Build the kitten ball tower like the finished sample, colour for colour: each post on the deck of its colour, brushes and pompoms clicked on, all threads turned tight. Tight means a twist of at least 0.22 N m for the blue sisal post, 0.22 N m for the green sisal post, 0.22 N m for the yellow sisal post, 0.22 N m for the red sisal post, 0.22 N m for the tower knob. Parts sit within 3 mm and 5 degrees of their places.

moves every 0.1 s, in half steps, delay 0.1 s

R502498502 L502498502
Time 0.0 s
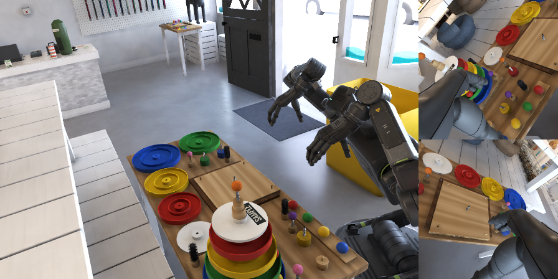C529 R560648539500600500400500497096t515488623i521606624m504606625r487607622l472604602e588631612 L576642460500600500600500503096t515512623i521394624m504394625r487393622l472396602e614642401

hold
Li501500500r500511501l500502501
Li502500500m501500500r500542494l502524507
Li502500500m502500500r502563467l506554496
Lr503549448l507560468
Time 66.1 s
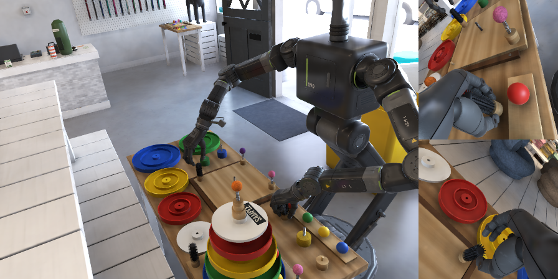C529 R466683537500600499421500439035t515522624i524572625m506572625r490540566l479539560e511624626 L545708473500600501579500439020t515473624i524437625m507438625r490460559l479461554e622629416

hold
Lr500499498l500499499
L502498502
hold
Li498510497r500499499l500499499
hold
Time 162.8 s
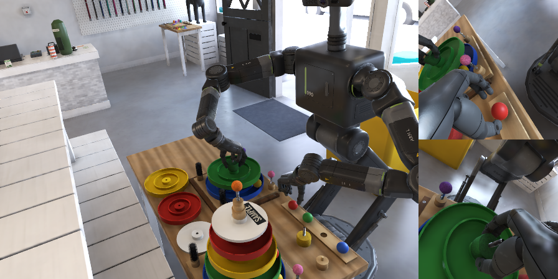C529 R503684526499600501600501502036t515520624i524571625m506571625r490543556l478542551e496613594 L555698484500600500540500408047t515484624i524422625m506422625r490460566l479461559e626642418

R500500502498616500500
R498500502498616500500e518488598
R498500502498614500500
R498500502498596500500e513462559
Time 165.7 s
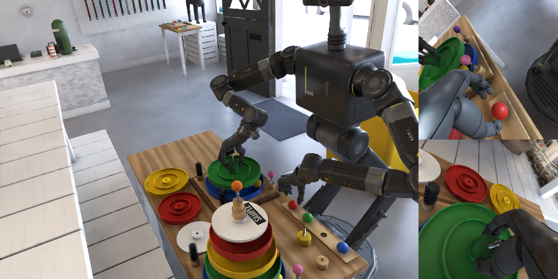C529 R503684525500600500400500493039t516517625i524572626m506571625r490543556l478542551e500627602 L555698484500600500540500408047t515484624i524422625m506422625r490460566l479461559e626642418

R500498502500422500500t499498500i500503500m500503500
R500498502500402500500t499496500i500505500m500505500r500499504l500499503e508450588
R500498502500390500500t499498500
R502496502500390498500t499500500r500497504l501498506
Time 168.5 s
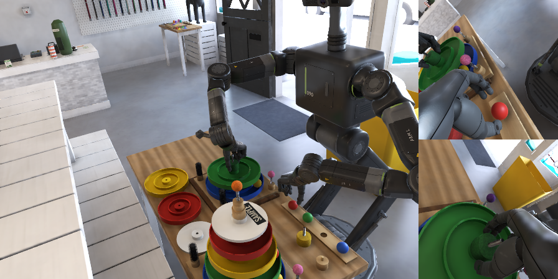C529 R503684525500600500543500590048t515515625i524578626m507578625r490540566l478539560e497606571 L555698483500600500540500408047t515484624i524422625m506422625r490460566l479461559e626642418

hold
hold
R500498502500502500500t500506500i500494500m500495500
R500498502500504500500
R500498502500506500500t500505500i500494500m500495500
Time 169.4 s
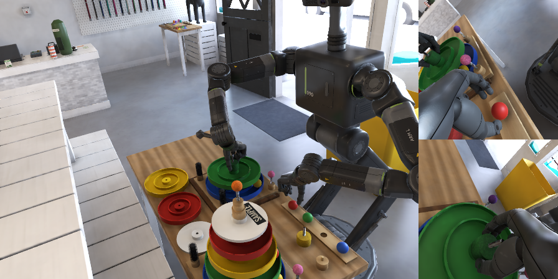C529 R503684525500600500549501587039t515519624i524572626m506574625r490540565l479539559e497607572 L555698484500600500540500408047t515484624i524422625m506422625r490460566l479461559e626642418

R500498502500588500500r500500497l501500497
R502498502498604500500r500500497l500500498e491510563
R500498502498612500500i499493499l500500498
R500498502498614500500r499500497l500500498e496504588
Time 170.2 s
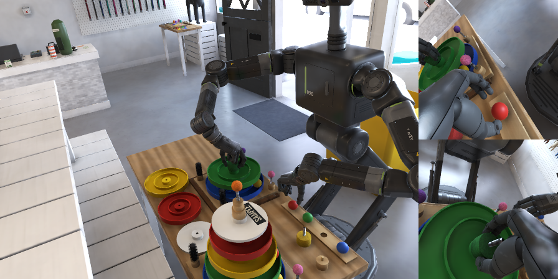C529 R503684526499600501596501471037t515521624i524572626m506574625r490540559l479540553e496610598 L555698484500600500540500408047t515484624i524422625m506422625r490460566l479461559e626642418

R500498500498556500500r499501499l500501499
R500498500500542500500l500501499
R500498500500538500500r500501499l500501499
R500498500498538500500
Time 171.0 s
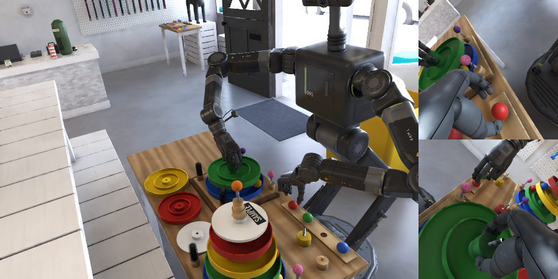C529 R503684526500600501549501413036t516521624i524572626m506573625r490542556l478542551e499605615 L555698484500600500540500408047t515484624i524422625m506422625r490460566l479461559e626642418

R498498500500558500500
R498498500500554500500e502456498
R500498500500548500500e503486504
R500498500500546500500
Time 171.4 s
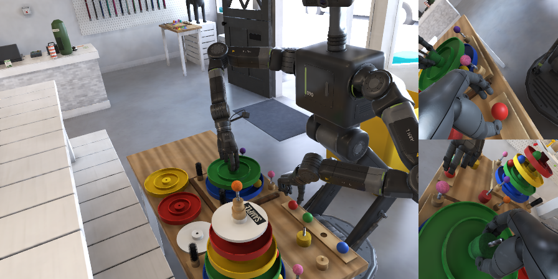C529 R503684526500600501508501400036t516521624i524572626m506573625r490543556l478542551e499595615 L555698484500600500540500408047t515484624i524422625m506422625r490460566l479461559e626642418

R498498500500548500500
R498498500500550500500
R498498502500566502500
R498498500500584502500
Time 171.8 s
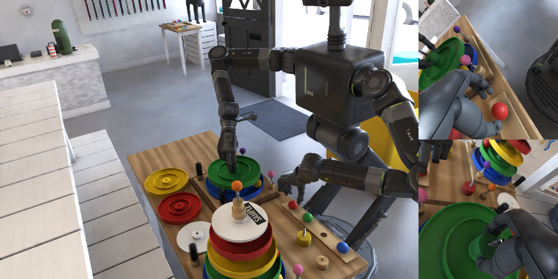C529 R503684526501600501479501402036t515521624i524572626m505573625r490543556l478542551e500602619 L555698484500600500540500408047t515484624i524422625m506422625r490460566l479461559e626642418

R496498501500600502500e495558470
R496498501500610500500
R496498501500612500500e485550419
R496498503500608502500
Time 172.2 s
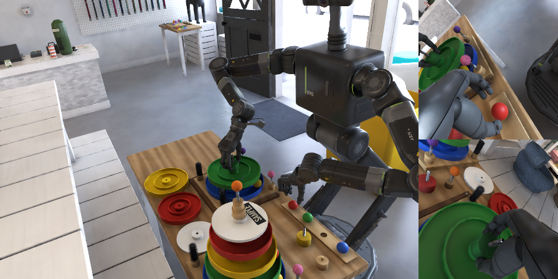C529 R503684525501600500418501443036t515521624i524572626m506572625r490543556l478542551e499617611 L555698484500600500540500408047t515484624i524422625m506422625r490460566l479461559e626642418

R498498502502590502500t500519496m501492498e491536416
R498498502502568502500
R498496502502540500500
hold
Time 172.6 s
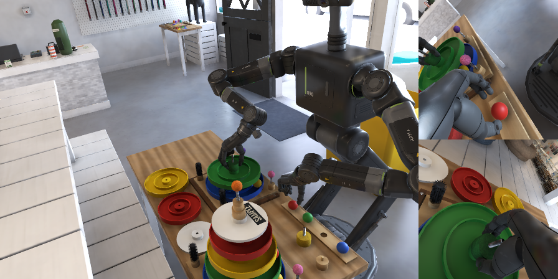C529 R503684525500600500400500497037t514520624i524571626m506572625r490543556l478542551e498623598 L555698483500600500540500408047t515484624i524422625m506422625r490460566l479461559e626642418

R499498504500504500500
hold
Rt502520496i499492498
R500498502500500500500
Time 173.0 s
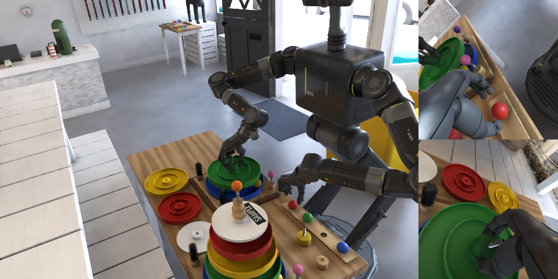C529 R503684525500600499400500502036t514520624i524571625m506572625r490543556l478542551e498624597 L555698484500600500540500408047t515484624i524422625m506422625r490460566l479461559e626642418

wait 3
R498498502500498500500t502516497i499493498m500494498
R499498504502492500500t501506499i499497499m500498499
R499496504502478500500t500499500i500501500m500501500
R498498502500460500500t499499500i500501500m500501500
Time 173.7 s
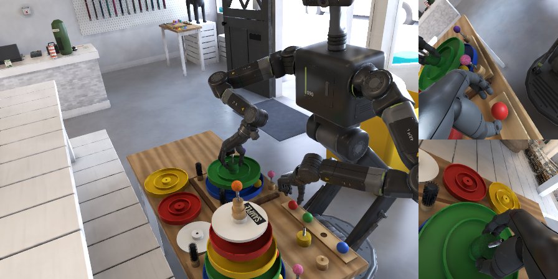C529 R503684525501600500400501498038t515519624i524572625m506573625r490543556l478542551e498623598 L555698484500600500540500408047t515484624i524422625m506422625r490460566l479461559e626642418

R498498502500434500500t499499500i500502500m500502500
R500498502500412500500t499499500i500502500m500503500e506458578
R503498504500394500500t499497500i500506500m500505500r500500501l500500501
R503498504498388500500t500497500m500503500r500499502l500498504e515444583
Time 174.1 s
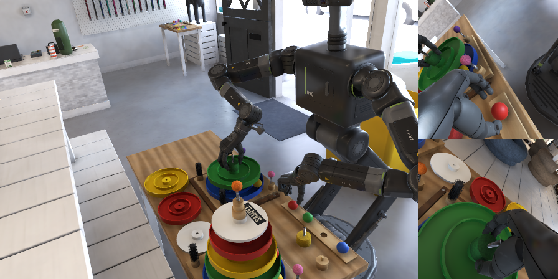C529 R503684525500600501413501451044t514516625i524574625m506576625r490543556l478542551e498618608 L555698484500600500540500408047t515484624i524422625m506422625r490460566l479461559e626642418

R502500502500392498500r500498506l500499503
R502498502500398498500t501500500i499501500r500499504l501498505
R502496500498414498500t501501500l501500503e499436506
R500496500496436499500r500500502l500500503
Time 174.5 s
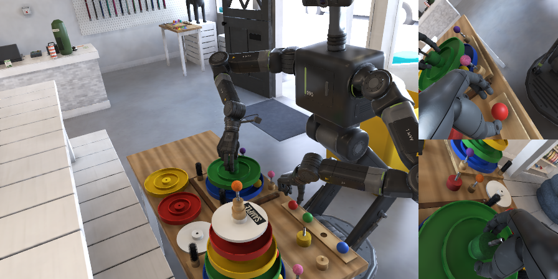C529 R503684526500600502474502403049t515514625i524579625m506578625r490541561l479540556e500604620 L555698484500600500540500408047t515484624i524422625m506422625r490460566l479461559e626642418

R500496498498450498500l500500502
R500498500500456500500r500500502
R498498500500456500500r500500502e494470479
R500500500500454500500l501500501e498512498
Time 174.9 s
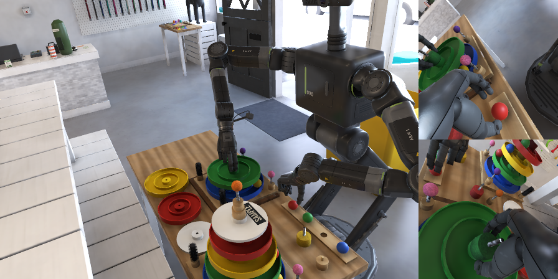C529 R503684526500600501507501400048t515515625i523579625m506578625r490541564l478540558e499594615 L555698484500600500540500408047t515484624i524422625m506422625r490460566l479461559e626642418

R502498500500448500500r500500502
R502498502500440500500r500499501
R502498502500436500500r500499501
R502498502500426498500
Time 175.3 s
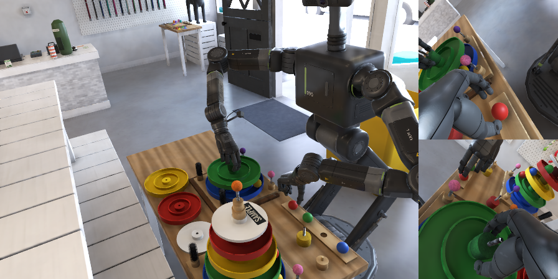C529 R503684526499600501545501411048t515515625i523579625m506578625r490540566l479540559e498603615 L555698484500600500540500408047t515484624i524422625m506422625r490460566l479461559e626642418

R502498500500406500500e488536445
R502498500498390500500
R502498500498384500500e485516405
R502500502500382500500
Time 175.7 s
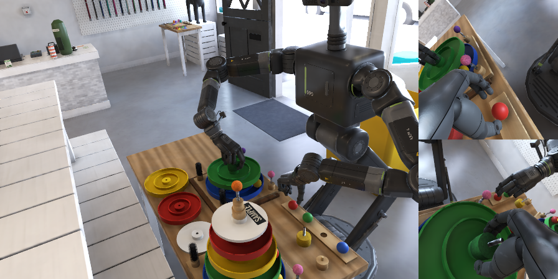C529 R503684525499600499593500462048t515515625i523579625m506578625r490540566l479540559e496609601 L555698484500600500540500408047t515484624i524422625m506422625r490460566l479461559e626642418

R500498500502384500500e495500393
R500498502502382502500
R498498502500384502500e505490408
R499500504500386502500
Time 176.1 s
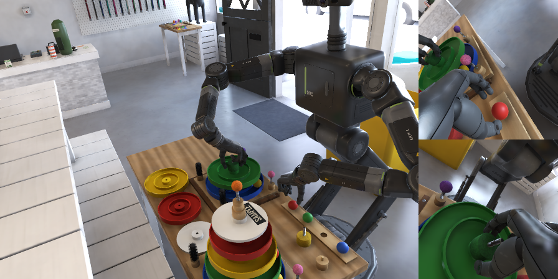C529 R503684525500600499595500532048t515515625i523579625m506578625r490540566l479540559e495610586 L555698483500600500540500408047t515484624i524422625m506422625r490460566l479461559e626642418

R498498502500392502500e508482433
R501500504500406502500
R500498502500432502500
R500498502500458502500
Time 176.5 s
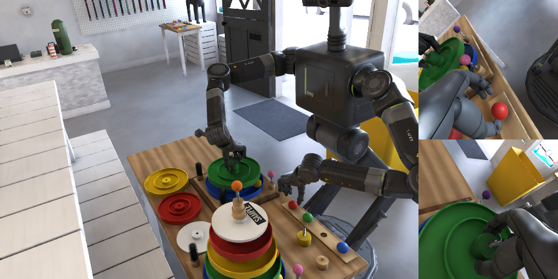C529 R503684525501600499551500586048t515515625i523579625m506578625r490540566l479540559e497607573 L555698483500600500540500408047t515484624i524422625m506422625r490460566l479461559e626642418

R501498504500480502500
hold
hold
hold
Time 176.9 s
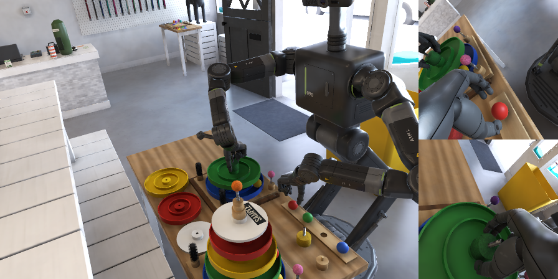C529 R503684525500600499539501592048t515515625i523579625m506578625r490540566l479540559e497606571 L555698483500600500540500408047t515484624i524422625m506422625r490460566l479461559e626642418

R500498502500502500500t500503500i500497500m500497500
R500498502500504500500t500505500i500495500m500495500
R500500502500506500500t500505500i500495500m500495500
R500500502500508500500t500505500i500495500m500495500
R500498502500520500500t500501500i500499500m500499500
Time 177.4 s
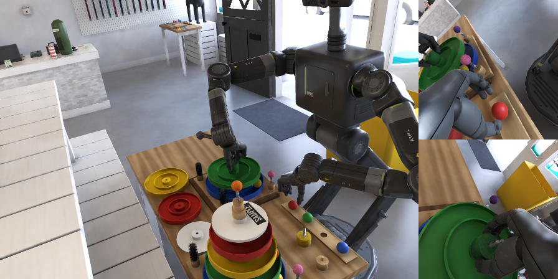C529 R503684525500600500542500591040t515519625i524574625m506574626r490540566l479540559e497607571 L555698484500600500540500408047t515484624i524422625m506422625r490460566l479461559e626642418

R500498502500538500500t501508498i500497499m500496498r500500499l500500499e498502513
R500500500498566500500t502516496i499493498m499493497r500500497l500500497
R500498502498590500500t502520495i499490498m499490497
R500498502500606500500r500500497l501500498e491512561
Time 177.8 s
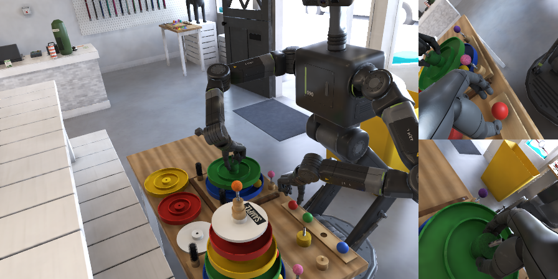C529 R503684525500600500570501572038t515521624i524574625m506574625r491540564l479540557e497608573 L555698483500600500540500408047t515484624i524422625m506422625r490460566l479461559e626642418

R500498502500610500500i499489498m500489497r500500497l501501498
R500496500498612500500l500500498e493502587
R500496500498614500500r500500497l500500498
R500498500498616502500e504494601
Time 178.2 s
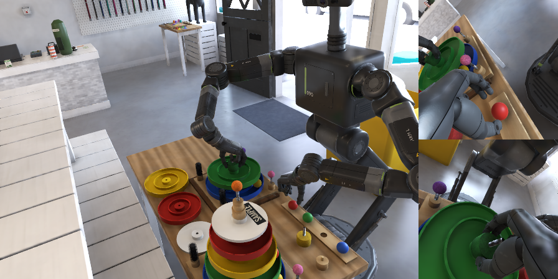C529 R503684525500600500600500492037t516521624i524573625m506573625r491540560l479540554e495610593 L555698484500600500540500408047t515484624i524422625m506422625r490460566l479461559e626642418

R500498500500616502500r499501497l500501498
R500498500500616502500e516480597
R498498500498612500500
R498496500498592500500m500490498r500501499l500501498e512462557
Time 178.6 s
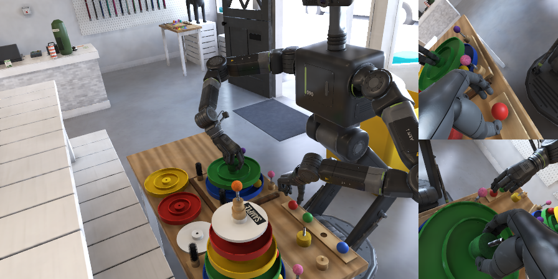C529 R503684525500600501563501422037t516521624i524573625m507573625r490541557l478541552e498607612 L555698484500600500540500408047t515484624i524422625m506422625r490460566l479461559e626642418

R498498500498572502500
R500498498500558502500e501442508
R498498500500556502500t500519496r500501499
R498498500502552500500e500452488
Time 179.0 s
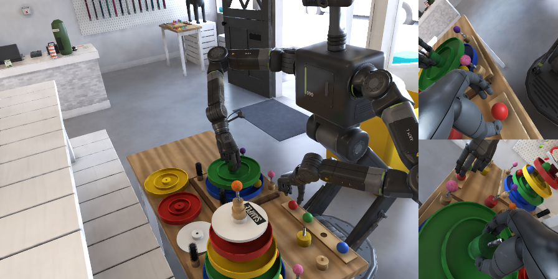C529 R503684525500600500522500402037t516521624i524573625m507573625r490542556l478542551e499597615 L555698484500600500540500408047t515484624i524422625m506422625r490460566l479461559e626642418

R500498500502548500500e502486502
R500498500500546500500
R500498500500546500500
R498498500500546500500
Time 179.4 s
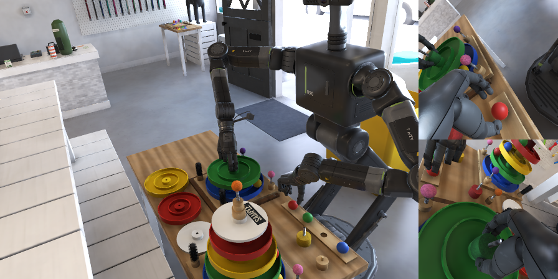C529 R503684525501600500493500400037t515520624i524573625m507572625r490542556l478542551e499596616 L555698484500600500540500408047t515484624i524422625m506422625r490460566l479461559e626642418

R500498500502562502500
R498498500502582502500e502562502
R498498500500598502500
R498498500500608500500e488554447
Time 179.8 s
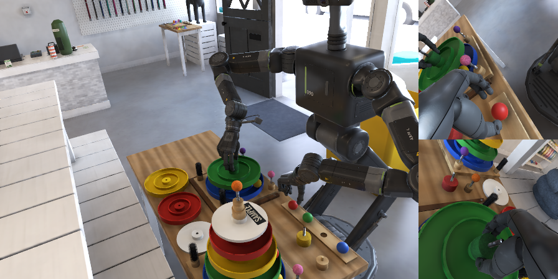C529 R503684525501600501448501415037t515520624i524573625m507572625r490542556l478542551e500608620 L555698484500600500540500408047t515484624i524422625m506422625r490460566l479461559e626642418

R498498500500610500500
R498498500500608500500e487546407
R498498500500594502500
R500498500502572502500
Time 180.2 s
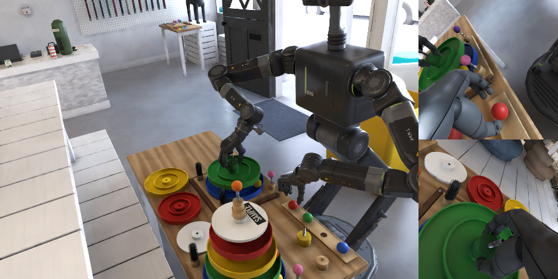C529 R503684525500600499402500480037t514520624i524572625m507572625r490542556l478542551e498621603 L555698484500600500540500408047t515484624i524422625m506422625r490460566l479461559e626642418

R500498500502546500500t503521495i499492498m499492497r500501500
R498498500502522500500
hold
hold
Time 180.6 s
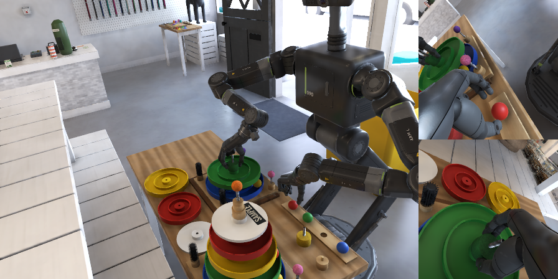C529 R503684525500600500400500502037t515520624i524572625m506572625r490543556l478542551e498624597 L555698484500600500540500408047t515484624i524422625m506422625r490460566l479461559e626642418

R498496502500498498500t502517497i499494499m500493498
R498496502500492498500t501506499i499497500m500497499
R498498500500478500500t500499500i500501500m500501500e497482515
R500498500500460500500t499499500
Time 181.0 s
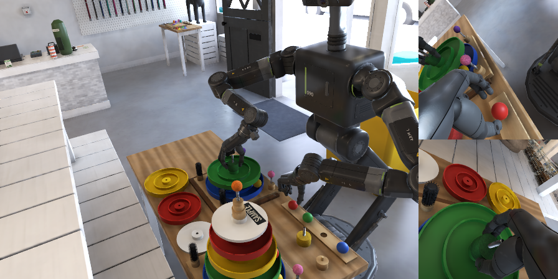C529 R503684525500600500400500498039t515519625i524573625m506572625r490543556l478542551e498624598 L555698484500600500540500408047t515484624i524422625m506422625r490460566l479461559e626642418

R500498502502434500500t499499500i500502500m500502500
R501498504502412500500t499499500i500503500m500503500e506458578
R501500504500396500500t499498500i500504500m500504500
R501498504500388498500t499498500i500502500e515444583
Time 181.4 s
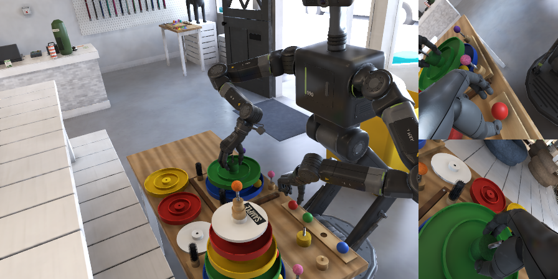C529 R503684525500600501418501442045t515516625i524576625m506576625r490543556l478542551e499615612 L555698484500600500540500408047t515484624i524422625m506422625r490460566l479461559e626642418

R501500504500392498500
R500498502498400498500t500499500i500501500m500501500r500499502l500499501e505436530
R502498500498416498500t501500499r500500504l501498505
R500496498498438498500r500499503l500499504
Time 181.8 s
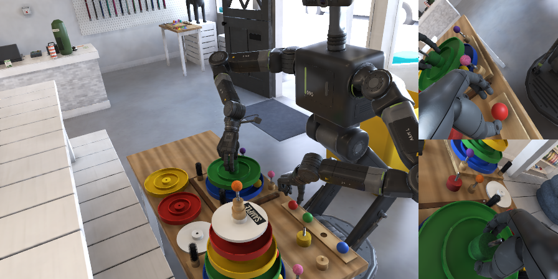C529 R503684526500600501475501403048t514514624i524577625m506578625r490542558l478541552e500603619 L555698484500600500540500408047t515484624i524422625m506422625r490460566l479461559e626642418

R500498500498452498500t501501500r500498506l500500504
R500498502500458500500i500501500l500499504
R498498502500460500500r500499505l501499504e494462469
R498498500500458500500r500500502e496500491
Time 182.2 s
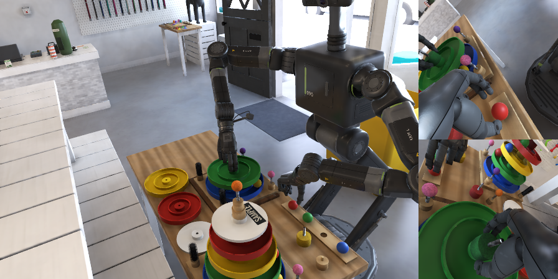C529 R503684525500600501506501400048t515515624i524578625m506578625r490540564l478539558e499593614 L555698484500600500540500408047t515484624i524422625m506422625r490460566l479461559e626642418

R500500500500452500500r500500502
R502500502500444500500l500500501
R502494500500438500500
R502498502500430500500
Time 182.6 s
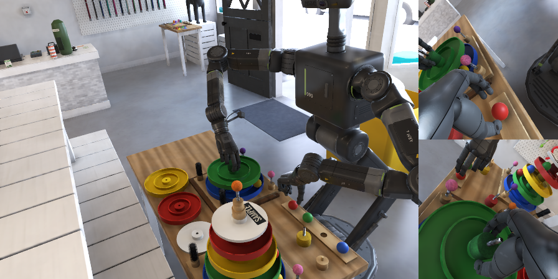C529 R502684525499600501542501409048t515515624i524578625m506578625r490540566l479539560e498602614 L555698484500600500540500408047t515484624i524422625m506422625r490460566l479461559e626643418

R502500502500412500500e489538453
R502500500500392500500
R502498498500384498500e487522409
R502500500500384498500
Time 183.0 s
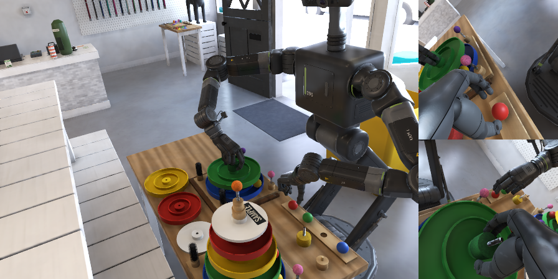C529 R503684525500600500590501457048t515515624i524578625m506578625r490540566l479539560e496609602 L555698484500600500540500408047t515484624i524422625m506422625r490460566l479461559e626642418

R500498502500384500500e493502398
R500500502500384502500
R500498502500382502500e505490404
R500498502500384502500
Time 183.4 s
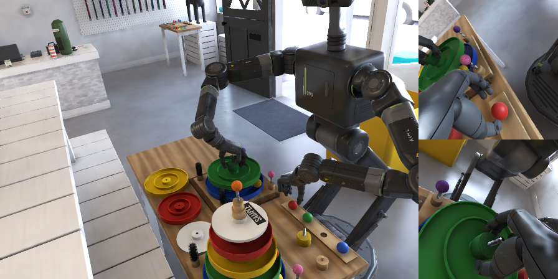C529 R503684525500600499597500526048t515515624i524578625m506578625r490540566l479539560e495609587 L555698484500600500540500408047t515484624i524422625m506422625r490460566l479461559e626642418

R499498504500388502500
R499500504500400502500e508484446
R498498502500424502500
R500498502500450502500
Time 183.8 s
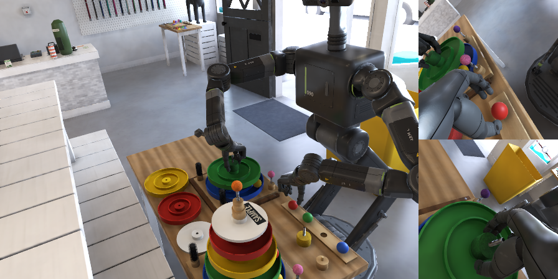C529 R503684525501600499549500587048t515515624i524578625m506578625r490540566l479539560e497606571 L555698484500600500540500408047t515484624i524422625m506422625r490460566l479461559e626642418

R501498504500474502500
hold
hold
hold
